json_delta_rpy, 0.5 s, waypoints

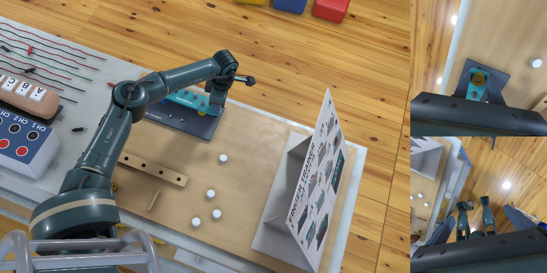R 335 -109 328, 0 0 -100, 0 -100 0, 110. L 500 579 82, 0 1 -100, -51 -86 -1, 35. Base. Camera 150 -115 1217, 21 45 -87, 95 -31 7

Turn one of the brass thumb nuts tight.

{"right": {"position": {"x": -0.1, "y": 0.0, "z": 0.1}}, "left": {"position": {"x": -0.3, "y": 0.2, "z": 0.2}, "rotation": {"roll": 0.0, "pitch": -0.2, "yaw": 21.2}, "grip": 0.18}, "base": {"forward": 0.0, "left": -0.1, "turn_left": 0.0}}
